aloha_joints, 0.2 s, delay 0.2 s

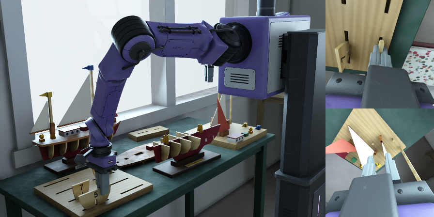R joints 111 63 60 94 -53 -94 1, 524 -367 281, 0 0 -100, 81 -58 0, 24. L joints 137 75 -9 103 -79 -42 -64, 337 492 63, 0 0 -100, -100 6 0, 5. Torso joints 831. Base. Camera -538 1189 598, 64 -73 -24, -75 -66 -2
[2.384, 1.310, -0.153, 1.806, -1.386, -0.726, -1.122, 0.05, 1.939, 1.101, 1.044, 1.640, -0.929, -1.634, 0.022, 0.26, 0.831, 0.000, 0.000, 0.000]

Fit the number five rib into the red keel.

[2.620, 1.169, -0.373, 1.899, -1.249, -0.701, -1.124, 0.00, 1.939, 1.100, 1.044, 1.639, -0.929, -1.634, 0.022, 0.26, 0.831, 0.000, 0.000, 0.000]
